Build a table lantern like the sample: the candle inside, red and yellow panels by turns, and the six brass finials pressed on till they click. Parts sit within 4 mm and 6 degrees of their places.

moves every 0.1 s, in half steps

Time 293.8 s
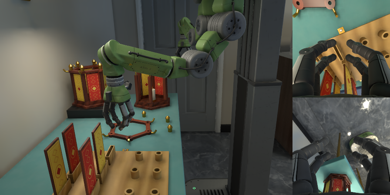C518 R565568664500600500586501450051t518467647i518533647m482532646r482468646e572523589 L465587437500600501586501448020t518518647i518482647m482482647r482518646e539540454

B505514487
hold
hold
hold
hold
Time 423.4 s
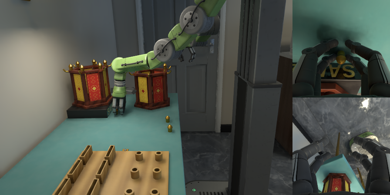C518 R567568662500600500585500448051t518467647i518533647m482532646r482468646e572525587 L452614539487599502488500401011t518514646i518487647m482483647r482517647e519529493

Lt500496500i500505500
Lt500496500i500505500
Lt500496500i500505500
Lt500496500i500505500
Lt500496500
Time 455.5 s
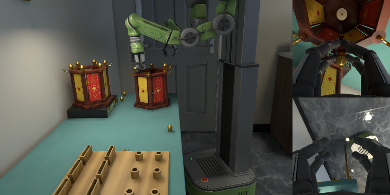C518 R545568746500600500596500473051t518467647i518533647m482532646r482468646e571525675 L482562567503600501540500408000t518506646i518493646m482486647r482516647e554522555

hold
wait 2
Lt500500499i500502499m500505498r500496498
Lt500507500i500495500m500499499r500500499
Lt500514501i500487501m500493500r500505500
Lt500515501i500484501m500492500r500507500
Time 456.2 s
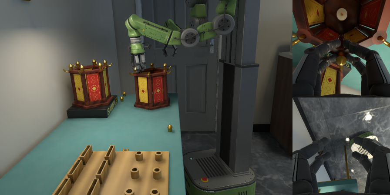C518 R545568746500600500596500473051t518467647i518533647m482532646r482468646e571525675 L482563567502600501540500408007t518512646i518489646m482484646r482517646e554522555

Lm500492500
Lm500496500
hold
hold
L502490498
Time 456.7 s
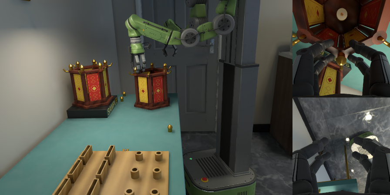C518 R545568746500600500596500473051t518467647i518533647m482532646r482468646e571525675 L482563567502600501540500408030t518523647i518477647m482477647r482523646e554522555

L501476496
L501464496
L503460496
L504468499
hold
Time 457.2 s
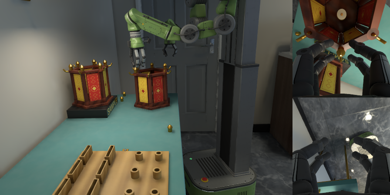C518 R545568746500600500596500473051t518467647i518533647m482532646r482468646e571525675 L482555567502600501540500408030t518523647i518477647m482477647r482523646e553517555

L502496498
hold
Lt500495500i500505500m500505500r500496500
hold
Lt500495500i500505500m500505500r500496500
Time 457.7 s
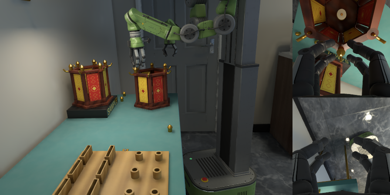C518 R545568745500600500596500473051t518467647i518533647m482532646r482468646e571525675 L482555567503600501540500408022t518518647i518480647m482481647r482520646e553517555

Lt500495500i500505500m500505500r500495500
Lt500495500i500505500m500505500
Lt500495500i500505500m500505500r500496500
Lt500495500i500505500m500505500r500495500
Lt500495500i500505500m500505500
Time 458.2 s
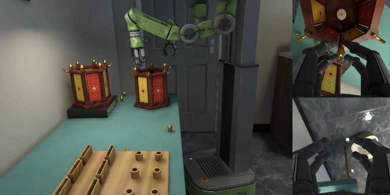C518 R545568746500600500596500473051t518467647i518533647m482532646r482468646e571525675 L482555567502600501540500408008t518511647i518487647m482487647r482514646e553517555

Lt500495500i500505500m500505500r500495500
Lt500495500i500505500m500505500r500495500
Lt500495500i500505500m500505500r500495500
Li500505500m500505500r500495500
L502502498r500495500
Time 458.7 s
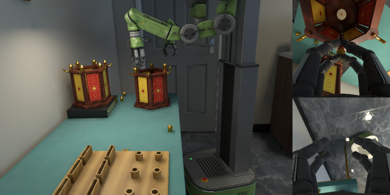C518 R545568746500600500596500473051t518467647i518533647m482532646r482468646e571525675 L482555567502600501540500408000t518506647i518492648m482494647r482508647e553517555

L502510498t500494497i500509496m500508496r500492497
L502516498t500495497i500507496m500506497r500494497
L505522497t500495498i500507497
L505528497r500495498
L505532497
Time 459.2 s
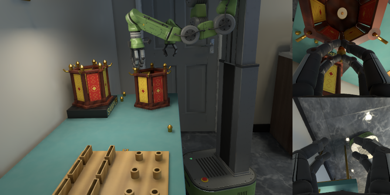C518 R546568746499600500596501473051t518467647i518533647m482532646r482468646e571525675 L482556567500600501540500408000t518505647i518493647m482494646r482508646e553519555

L505534497i500506497
Lt500496498
L505526495
L505516495
L505506497
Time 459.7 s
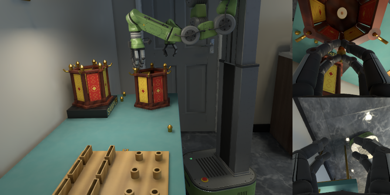C518 R546568746499600500596501473051t518467647i518533647m482532646r482468646e571525675 L482556567500600500540500408000t518505647i518493647m482494646r482508646e554519555

L503494496t500497498i500506498
L503490496t500499499i500503498m500504499r500496499
Lt500507500i500495500m500495500r500504500
Lt500516500i500486500m500485500r500513500
Lt500518500i500483500m500483500r500515500
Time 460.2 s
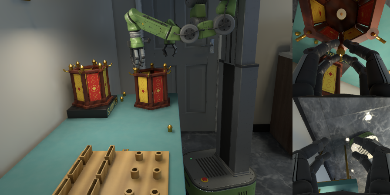C518 R545568745500600500596500473051t518467647i518533647m482532646r482468646e571525675 L482555566502600501540500408014t518515647i518486647m482487646r482513646e553517555

Li500487500
hold
Lt500501500
L502498498
L502506498
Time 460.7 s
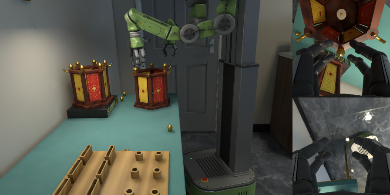C518 R545568745500600500596500473051t518467647i518533647m482532646r482468646e571525675 L482555567502600501540500408032t518524647i518476647m482477646r482523646e553517555

L502522498t500499500i500501500
L502534498
L502536498
L502528498
hold
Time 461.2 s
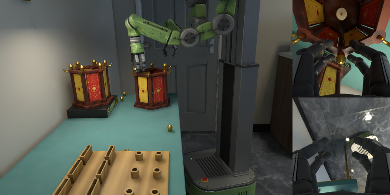C518 R545568745500600500596500473051t518467647i518533647m482532646r482468646e571525675 L482563567503600501540500408030t518523647i518477646m482477646r482523646e554522555

hold
hold
L504500499t500494500i500505500m500505500r500495500
Lt500490500i500510500m500510500r500490500
Lt500488496i500518494m500518494r500482494
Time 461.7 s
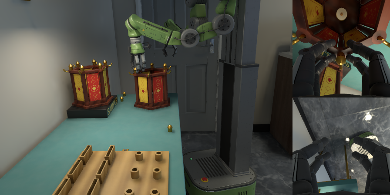C518 R545568746500600500596500473051t518467647i518533647m482532646r482468646e571525675 L482563567502600501540500408018t518516647i518483647m482483647r482517646e554523555

Lt500499500i500501500m500501500r500499500
Lt500499501i500501501m500499501r500501501
Lt500487495i500517493m500522490r500478490
Lt500468481i500542471m500545470r500455470
Lt500463471i500549455m500553453r500447453
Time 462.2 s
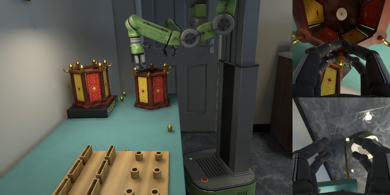C518 R545568746500600500596500473051t518467647i518533647m482532646r482468646e571525675 L482563567503600501540500408000t518506643i518496642m482486645r482513645e554523555

L502496498t500474481i500536469m500547463r500453463
L502494498t500480486i500529478m500541471r500459471
L502492498t500487491i500521486m500534480r500466480
L502492498t500493495i500513492m500527486r500474486
Lt500499498i500504497m500518492r500482492
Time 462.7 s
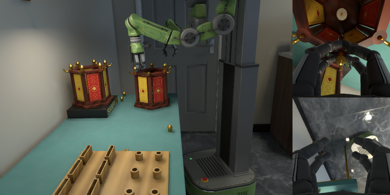C518 R545568746500600500596500473051t518467647i518533647m482532646r482468646e571525675 L482562567503600501540500408000t518507642i518497641m482486646r482513645e554522555

L503496496t500505501i500494502m500508497r500492497
Lt500509502i500488504m500503499r500497499
Lt500508503r500497499
Lt500490495i500514492m500526487r500475487
Lt500469481i500540470m500546466r500455466
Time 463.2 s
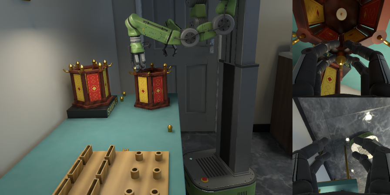C518 R545568745500600500596500473051t518467647i518533647m482532646r482468646e571525675 L482562567503600501540500408000t518509642i518495641m482486646r482514646e554522555

Lt500460468i500549450m500556445r500445445e506462501
Lt500470476i500539463m500553450r500447450
Lt500475482i500532473m500549460r500452460
Lt500481487i500526481m500544469r500457469
Lt500487491i500519488m500537477r500463477
Lt500493495i500511494m500530484r500470484
Lt500499498i500503499m500522490r500479490
Lt500505501i500493503m500513495r500488495
Lt500511504i500484507m500503499r500497499
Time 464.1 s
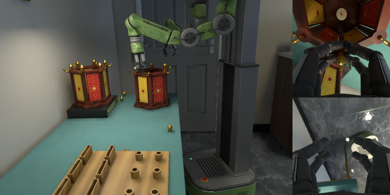C518 R545568746500600500596500473051t518467647i518533647m482532646r482468646e571525675 L482562567503600501540500408000t518510641i518497639m482486646r482514646e554522555

hold
Lt500495499i500505498m500518492r500482492
Lt500472485i500536475m500542472r500458472
Lt500459469i500551450m500555447r500446447
L502496498t500468474i500540458m500555445r500446445
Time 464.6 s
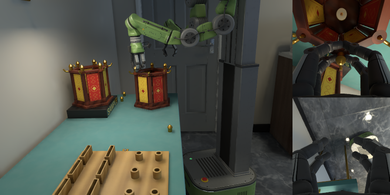C518 R545568746500600500596500473051t518467647i518533647m482532646r482468646e571525675 L482562567503600501540500408000t518507640i518498638m482486645r482513645e554522555

Lt500474480i500534470m500551454r500449455
Lt500480486i500527479m500547464r500454465
Lt500485491i500521486m500541473r500460473
Lt500491494i500514492m500534480r500467480
Lt500497498i500506498m500526487r500474487
Lt500504501i500497502m500518493r500483493
Lt500509504i500488506m500508497r500492497
Lt500511505i500484507m500503499r500497499
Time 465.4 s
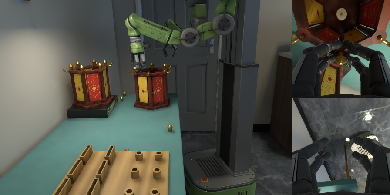C518 R545568746500600500596500473051t518467647i518533647m482532646r482468646e571525675 L482562567503600501540500408006t518513642i518491642m482485646r482514646e554522555

Lt500496498i500504498m500521490r500480490
Lt500473484i500534475m500544469r500457470
Lt500459468i500550449m500556444r500445445
Lt500469475i500539460m500555445
Lt500476482i500533472m500551456r500450456
Lt500481487i500527480m500546465r500455465
Lt500487491i500520487m500540473r500460473
Lt500493496i500513493m500534481r500467481
Lt500499499i500505498m500526487r500475487
